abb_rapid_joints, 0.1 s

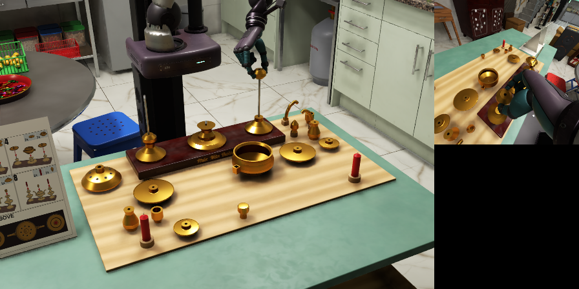R joints -84 20 -39 123 -43 49 158, 402 180 232, 40 15 -91, 34 -94 0, 21, tips 15 22 124, 16 70 125, 6 45 63, -10 43 56, -22 42 51. Torso joints 726. Base. Camera 1672 -467 809, -80 32 -50, 39 92 -3
MoveAbsJ [-84.4,19.8,-38.6,123.0,-43.5,48.9,157.6], vmax, fine, tool0;
g_MoveTo 21.0;
Set_thumb [15.1,21.5,124.1];
Set_index [15.5,70.3,125.3];
Set_middle [6.2,44.8,63.0];
Set_ring [-10.0,43.1,55.6];
Set_little [-22.1,42.2,50.6];
Set_torso [726.1];
Set_base [0.0,0.0,0.0];

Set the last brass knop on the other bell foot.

MoveAbsJ [-83.2,26.9,-37.6,124.2,-43.3,42.2,162.0], vmax, fine, tool0;
g_MoveTo 5.5;
Set_thumb [16.1,35.3,121.1];
Set_index [16.4,57.3,122.4];
Set_middle [6.2,44.3,63.2];
Set_ring [-10.3,42.5,55.8];
Set_little [-21.4,41.3,51.2];
Set_base [-0.2,0.1,0.0];
